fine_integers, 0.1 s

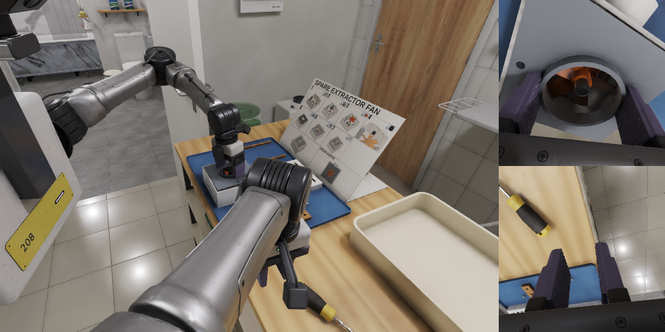R 520 -161 199, 0 0 -100, -97 -26 0, 29. L 465 292 88, 6 -2 -100, 62 -78 5, 78. Base. Camera 456 -429 598, 8 82 -57, 100 -10 1
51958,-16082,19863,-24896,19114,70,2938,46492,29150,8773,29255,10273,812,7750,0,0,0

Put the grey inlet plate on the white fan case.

51959,-16070,19863,-24904,19119,39,2938,46433,29146,8475,29518,10221,377,7000,-1,1,0
